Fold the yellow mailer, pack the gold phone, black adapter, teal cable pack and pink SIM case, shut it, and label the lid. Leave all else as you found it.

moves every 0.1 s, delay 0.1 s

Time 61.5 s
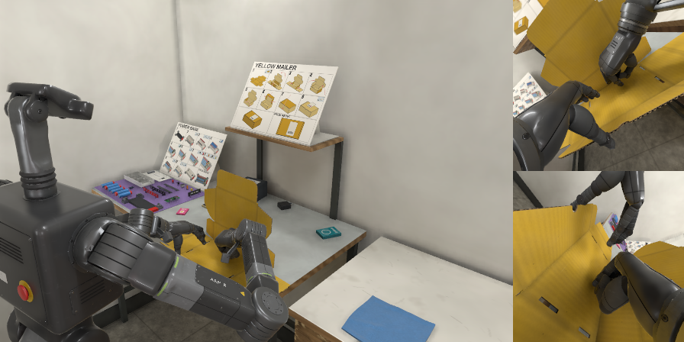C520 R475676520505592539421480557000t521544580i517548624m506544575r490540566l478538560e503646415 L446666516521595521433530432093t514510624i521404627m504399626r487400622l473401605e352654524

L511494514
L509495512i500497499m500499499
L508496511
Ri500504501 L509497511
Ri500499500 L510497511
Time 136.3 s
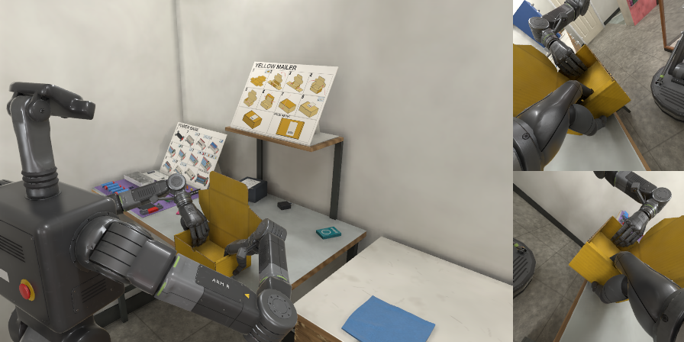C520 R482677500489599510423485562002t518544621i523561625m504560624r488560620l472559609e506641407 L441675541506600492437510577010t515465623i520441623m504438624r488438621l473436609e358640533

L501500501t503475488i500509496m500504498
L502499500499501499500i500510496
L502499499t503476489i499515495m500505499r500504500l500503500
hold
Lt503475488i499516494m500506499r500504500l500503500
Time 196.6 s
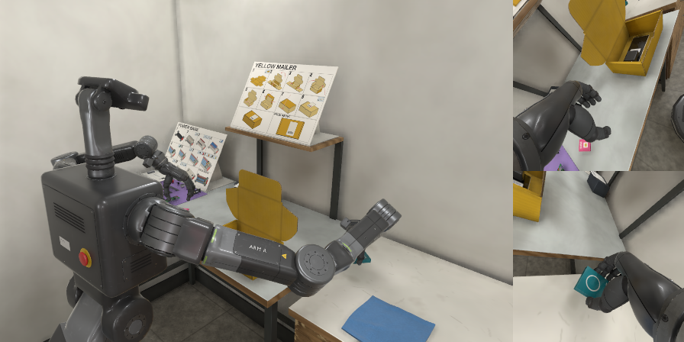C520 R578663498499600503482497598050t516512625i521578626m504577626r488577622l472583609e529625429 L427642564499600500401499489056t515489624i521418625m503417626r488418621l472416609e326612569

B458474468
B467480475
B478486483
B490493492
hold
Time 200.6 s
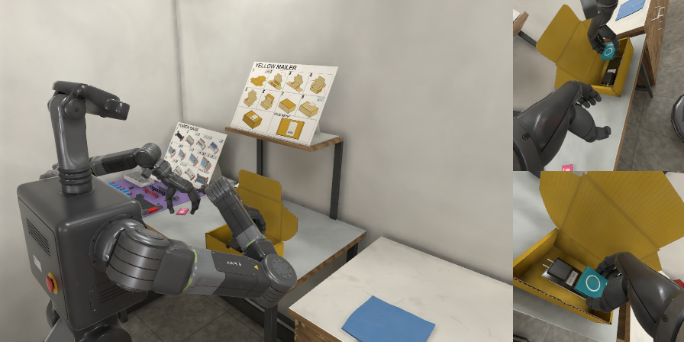C520 R491653516502600502571497571050t516512625i521578626m504577626r488577622l472583609e508637434 L435642541500600500400500499056t515489624i521418625m503417626r488418621l472416609e336612553

hold
R501499499
R501499498
hold
hold
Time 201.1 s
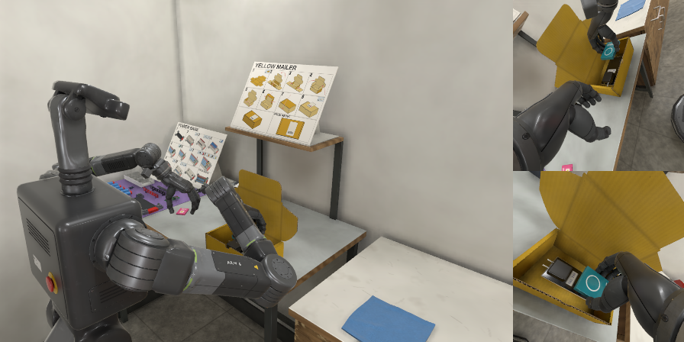C520 R491653516502600502570497571050t516512625i521578626m504577626r488577622l472583609e508637434 L434643541500600500400500499056t515489624i521418625m503417626r488418621l472416609e336612553

hold
R505510501
R509521504
R511528505
R510528504501499500500
R507529503e499509490
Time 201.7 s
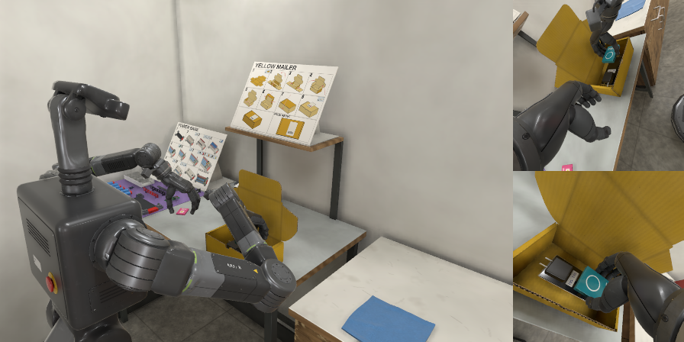C520 R493660518502600502570497571050t516512625i521578626m504577626r488577622l472583609e508640432 L434643541500600500400500499056t515489624i521418625m503417626r488418621l472416609e336612553

R503528501
R500523499
R499517498
R500507499
Rt499514498i499493499m500496499r500498500l500499500
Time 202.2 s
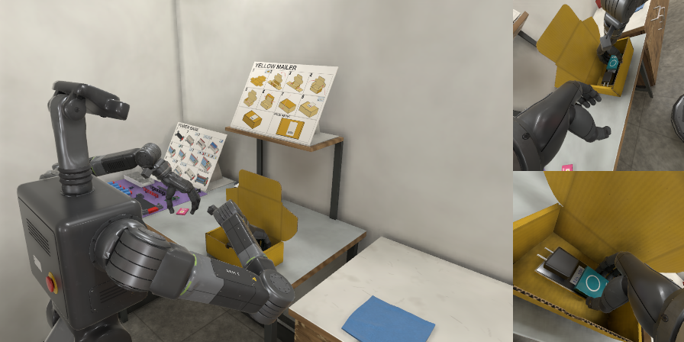C520 R495673519502600502570497572050t516512625i521578626m504577626r488577622l472583609e507644428 L434643541500600500400500499056t515489624i521418625m503417626r488418621l472416609e336612553

Rt500505500i500498500m500498500r500499500
Rt500499500i500501500m500501500r500501500l500501500
Rt500499500i500501500m500501500r500502500l500502500
Rt500499500i500502500m500502500r500502500l500503500
Rt500498500i500502500m500503500r500503500l500503500
Rt500495500i500507500m500507500r500507500l500506500
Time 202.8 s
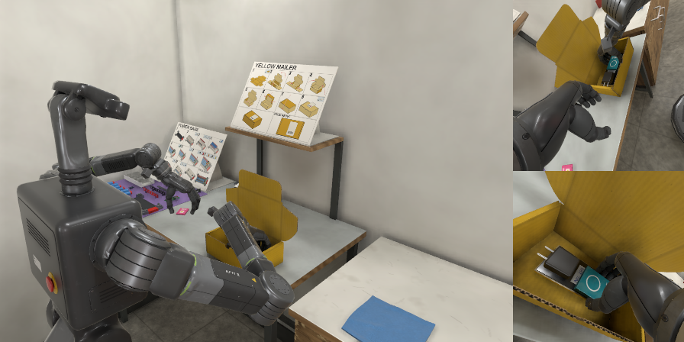C520 R495674519502600502570497572055t515509625i521580626m504579626r488579622l472585609e506645428 L434643541500600500400500499056t515489624i521418625m503417626r488418621l472416609e336612553

Rt500493500i500508500m500509500r500509500l500505500
Rt500497500
Rr500504500l501501500
hold
hold
R499483497
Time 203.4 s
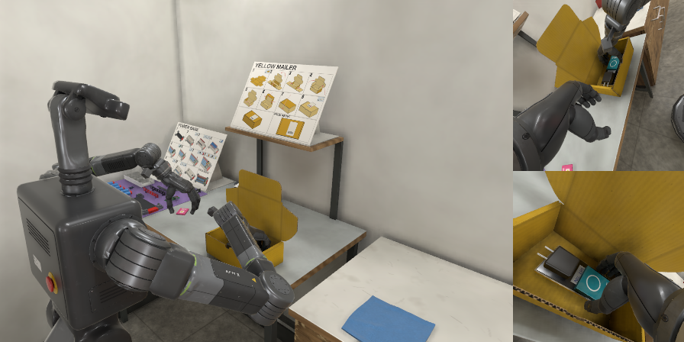C520 R495674519502600502570497572069t515504625i521588626m504589626r488589622l473590609e506645428 L434643541500600500400500499056t515489624i521418625m503417626r488418621l472416609e336612553

R498467496t500501500
R495456494
R493459489500499500500e508483507
R496465479499494500500
R503474469499488500500
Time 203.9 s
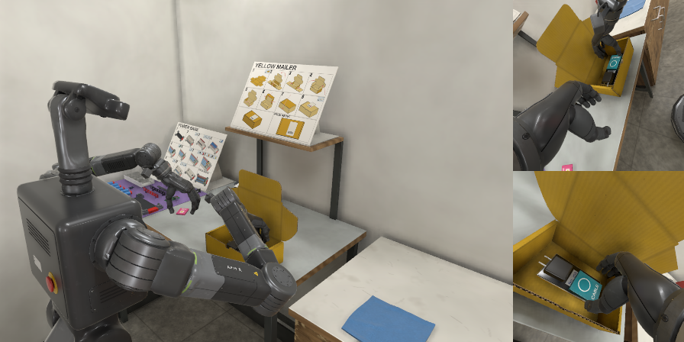C520 R493659517502600503569496572068t515505625i521588626m504589626r488589622l473589609e509639431 L434643541500600500400500499056t515489624i521418625m503417626r488418621l472416609e336612553

R509481463499484500500
R512486461499482501500
R512489461499481501500
R513489461499480501500
R512489461499480500500
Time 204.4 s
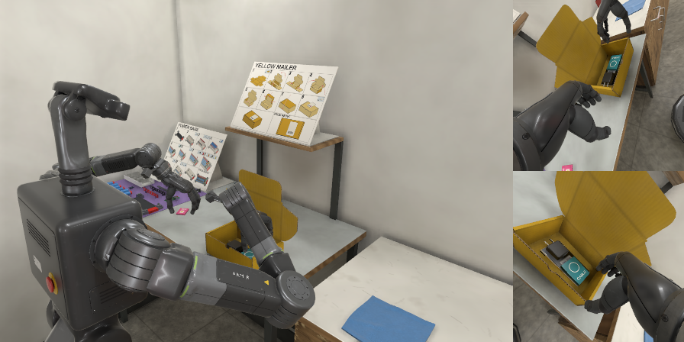C520 R497650500502600502548498588068t515505625i521588626m504589626r488589622l473589609e517635413 L435642541500600500400500499056t515489624i521418625m503417626r488418621l472416609e336612553

R513489461499481500500
R512489462499481501500
R513489461499481501500
R513489461499481501500
R512490464499482501500
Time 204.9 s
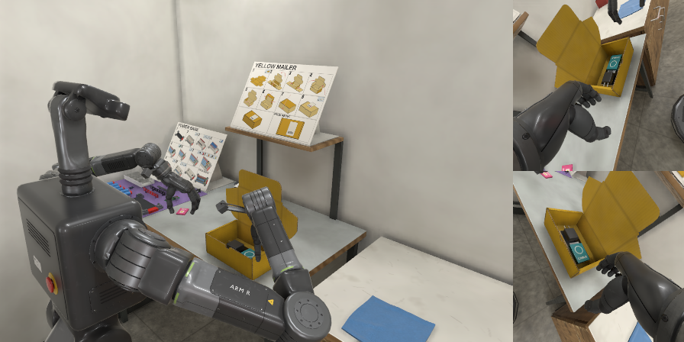C520 R504645481501600501516499599068t515505625i521588626m504589626r488589622l473589609e520628388 L434643541500600500400500499056t515489624i521418625m503417626r488418621l472416609e336612553

R508493477499489501500
hold
R500500499500499500500
hold
hold
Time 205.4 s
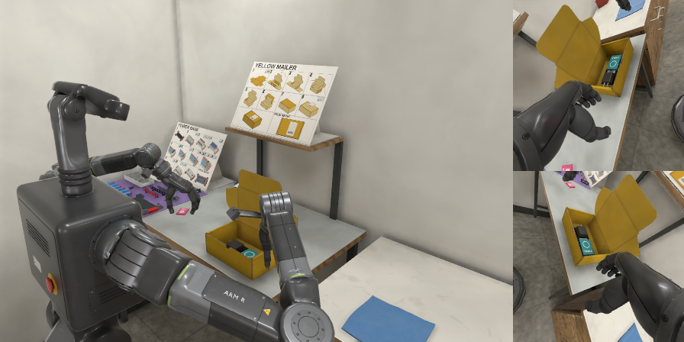C520 R507642471500600500499500600068t515505625i521588626m504589626r488589622l473589609e519623376 L434642541500600500400500499056t515489624i521418625m503417626r488418621l472416609e336612553

hold
B503501500
B510502502
B516503503
B514503502
hold
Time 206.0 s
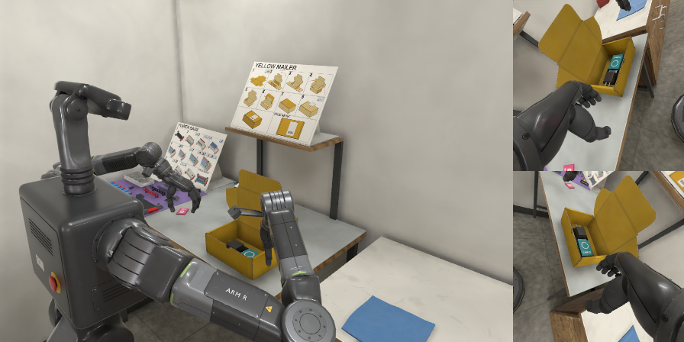C520 R508642474500600501498499600068t515505625i521588626m504589626r488589622l473589609e521623379 L435642543500600501400500498056t515489624i521418625m503417626r488418621l472416609e337612556

hold
hold
hold
hold
hold
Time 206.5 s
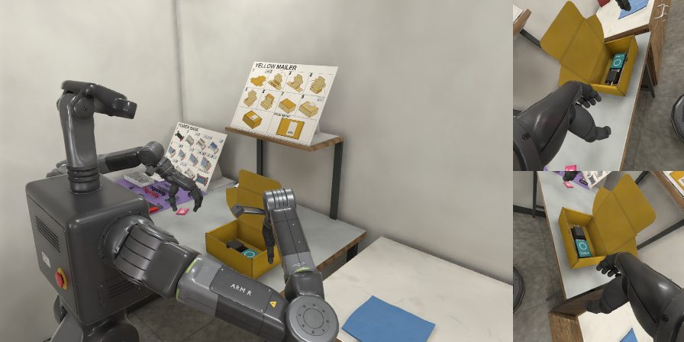C520 R509642475500600501498499600068t515505625i521588626m504589626r488589622l473589609e522623380 L436642545500600500400500498056t515489624i521418625m503417626r488418621l472416609e338612557

hold
hold
hold
hold
Lt500502501i499496501m501505498r500501500
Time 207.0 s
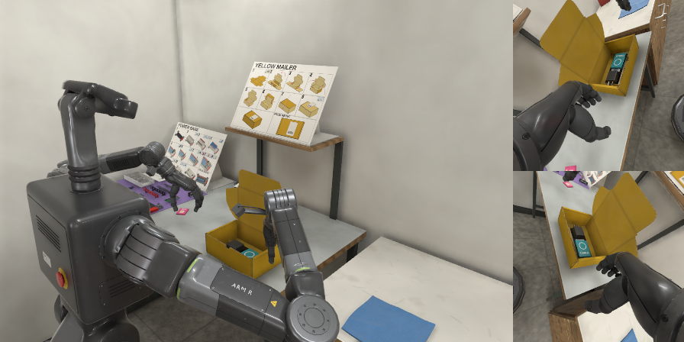C520 R510642476500600500498500600068t515505625i521588626m504589626r488589622l473589609e522623381 L437642546500600500400500498056t515489624i521418625m503417626r488418621l472416609e338612557

Lt500509501i497488501m501519489r500515495l501506500
Lt500517500i495483500m501532471r501532480l504528494
Lt500519498i495483498m502532458r502538458l506543475
Lt501514497i498489497m500517466r502525456l505536454
Lt500507498i497493497m501507480r501508470l501515462
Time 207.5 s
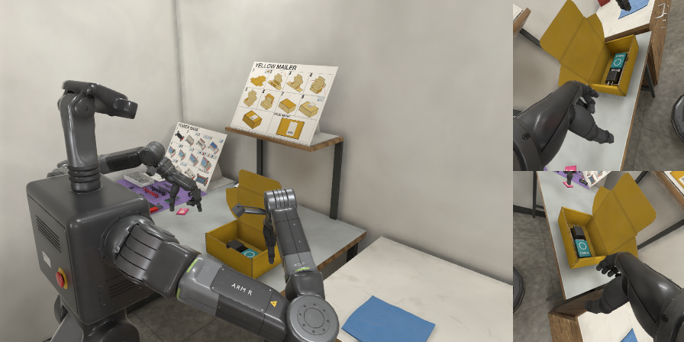C520 R510642476500600500498500600068t515505625i521588626m504589626r488589622l473589609e522623381 L437642546500600500400500498065t515505625i518401626m505450597r489451599l477445601e338612557

Li499497499m501502493r501501489
Lt500501500m500501495r500500494l501500494
Lm500500497l501500496
R502499495500501500500 L499501505t500489501i500507501
R507499486500502500500 L496505515500501500500t500484501i500511501
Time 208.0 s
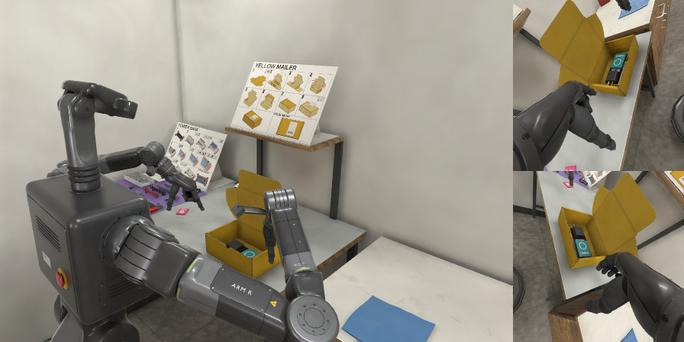C520 R510642476500600500498500600068t515505625i521588626m504589626r488589622l473589609e522623381 L437642546500600500400500498071t515512623i515395624m506457575r490460567l479461562e338612557

R511499478500504500500 L493508524500502500500t500485498i500511501
R513499474500504500500 L492509528500502500500t500489492i500511494
R513499474500504500500 L493509528500502500500t501488485i500513487
R513499475500504500500 L493510528500503500500t501490485i501513483
R513499475500504500500 L493510529t500496500i500504498m500500499r500500499l500500499
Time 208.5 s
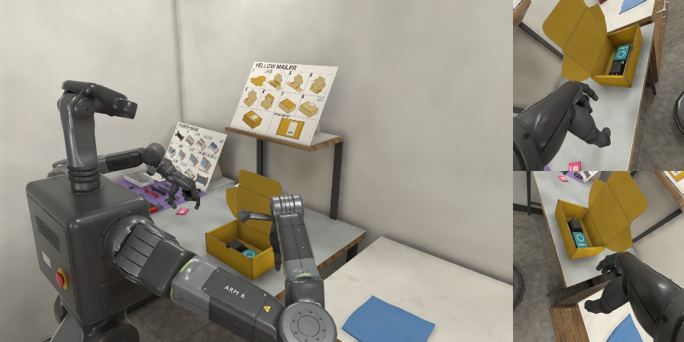C520 R515642466500600500504500600068t515505625i521588626m504589626r488589622l473589609e519617368 L434646556499600500400499501039t515490616i515416619m506457574r490460566l479461560e334613556

R513499475500504500500 L493510528500502500500t500500498i501502495m501500500r500500499
R511499479499504500500 L493509528500502500500t500499497i500501496m501500500r500501500
R506499489 L493509528501503500500t500499495m500500501r500500501
L493510528t500499497
L493511528500502500500
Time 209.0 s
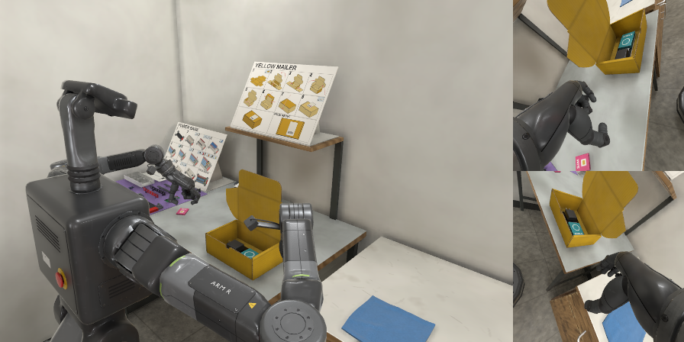C520 R520642456500600500510500599068t515505625i521588626m504589626r488589622l473589609e513606355 L430651571500600500400500506030t516484608i516422608m507457574r490460566l478461559e333613555

L493510528500502500500
L493510528500503500500
L493509528
L493509528500502500500
L493509528500502500500
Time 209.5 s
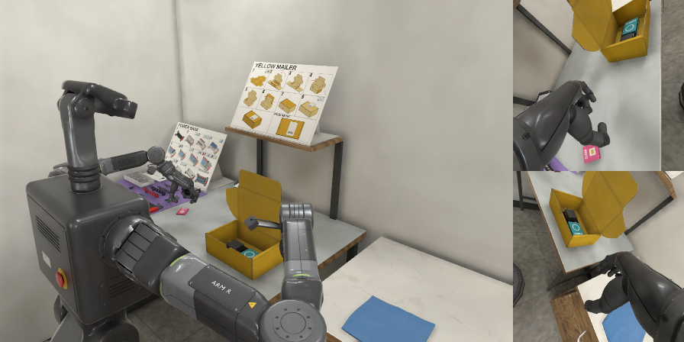C520 R520642456500600500510500599068t515505625i521588626m504589626r488589622l473589609e513606355 L427657585500600500400500510029t516484607i516422607m506457575r490460566l478461559e335616555

L493510528500503500500
L494510528
R500500499 L494509528501502500500
L494509528501502500500e515501505
L493509528501503500500
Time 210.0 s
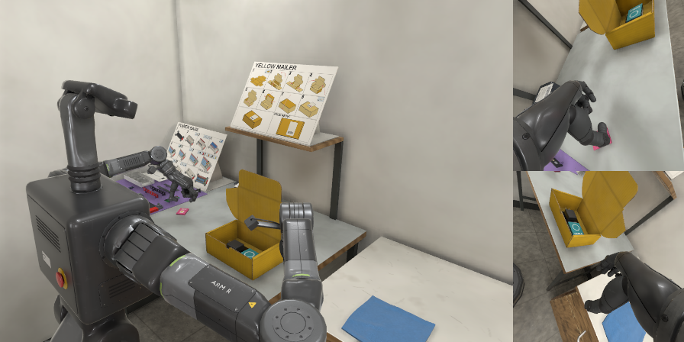C520 R520642456500600500510500599068t515505625i521588626m504589626r488589622l473589609e513606355 L423662599500600500401500514029t516484607i516422607m506457575r490460566l478461559e341619557

L493509528
R500499500 L493510527500502500500
L494508523500502500500
L497504512
hold
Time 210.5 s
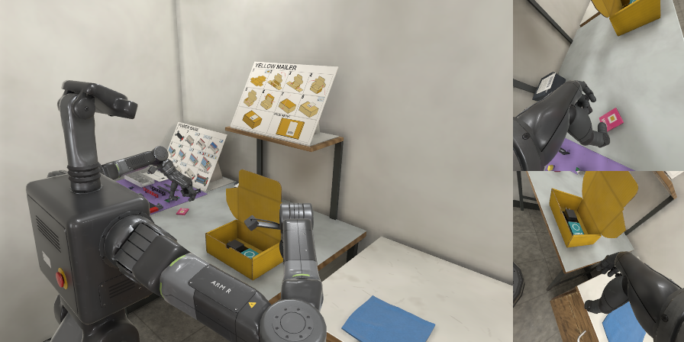C520 R520642456500600500510500599068t515505625i521588626m504589626r488589622l473589609e513606355 L420667613500600499402500518029t516484607i516422607m506457575r490460566l478461559e351620560

hold
hold
hold
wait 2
L499498499
hold
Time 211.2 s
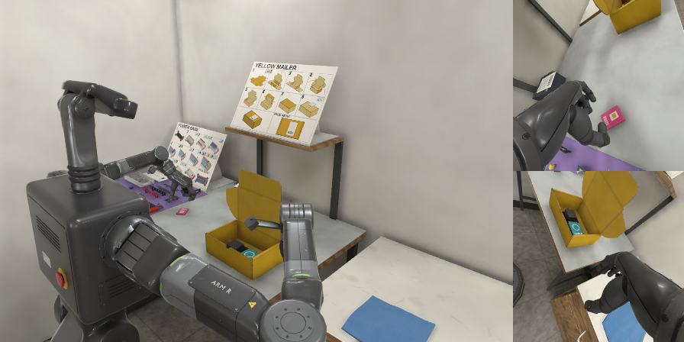C520 R521642456500600500510500599068t515505625i521588626m504589626r488589622l473589609e513606355 L420668614500600500402500518029t516484607i516422607m506457575r490460566l478461559e352620560

hold
L500499499
hold
L500501499
L499509499
L498519498500499500500
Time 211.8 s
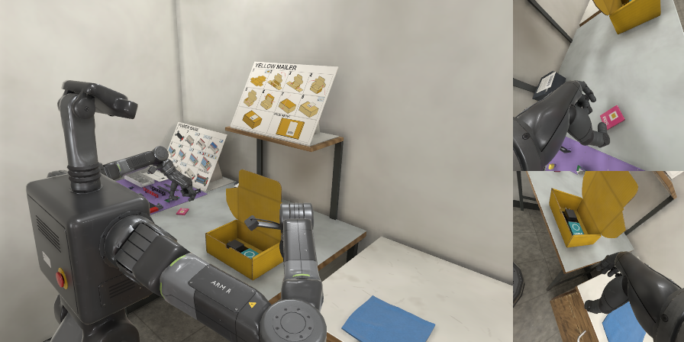C520 R521642456500600500510500599068t515505625i521588626m504589626r488589622l473589609e513606355 L419668614500600500402500518029t516484607i516422607m506457575r490460566l478461559e351620560

L498525498
L498525498500499500500
L498521498
L499516499
L499509499
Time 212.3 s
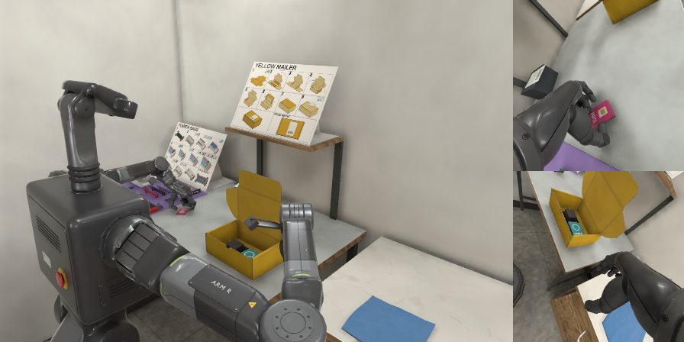C520 R520642456500600500510500599068t515505625i521588626m504589626r488589622l473589609e513606355 L419679613500600500401500517029t516484607i516422607m506457575r490460566l478461559e351624558

hold
hold
L500484500
L500469500500499500500
L500462499500497500500
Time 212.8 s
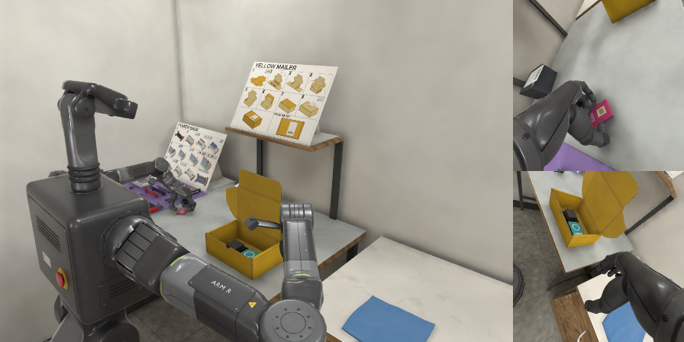C520 R521642456500600500510500599068t515505625i521588626m504589626r488589622l473589609e513606355 L419678613500600500401500517029t516484607i516422607m506457575r490460566l478461559e351625558

L501468498500493500500e488486501
L502480498500488500500e485489499
L503491498500483500500
L503498498500481500500
L504499498500480499500
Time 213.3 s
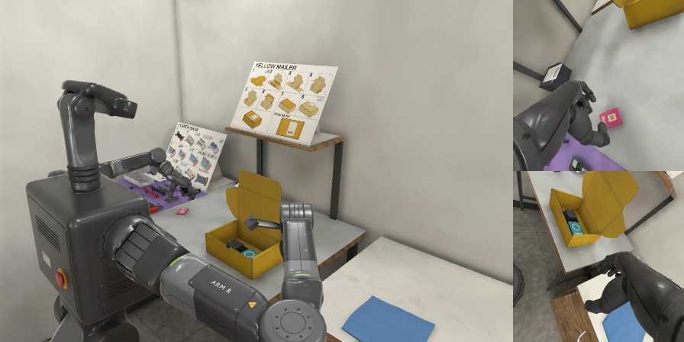C520 R520642456500600500510500599068t515505625i521588626m504589626r488589622l473589609e513606355 L420667612500600500400500498029t516484607i516422607m506457575r490460566l478461559e345619558

L504500498500480500500
L504500498500480500500
L504499498500480500500
L503499498500480500500
L503500497500480500500
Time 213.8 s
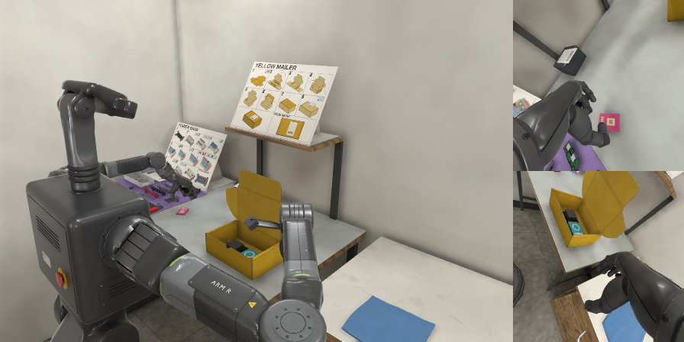C520 R520642456500600500510500599068t515505625i521588626m504589626r488589622l473589609e513606355 L421667612500600500407500463029t516484607i516422607m506457575r490460566l478461559e339618556

L503500497500480500500
L504499498500480500500
L504499498500480500500
L505499498500480500500
L504500498500480500500
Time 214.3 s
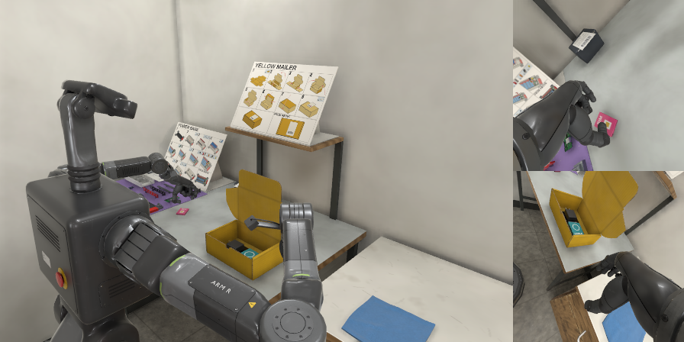C520 R520642456500600500510500599068t515505625i521588626m504589626r488589622l473589609e513606355 L423667611500600500425500434029t516484607i516422607m506457575r490460566l478461559e337617556

L504499498500480500500
L504499498500481500500
L504499498500480500500e509501503
L504499498500480500500
L504499498501480500500
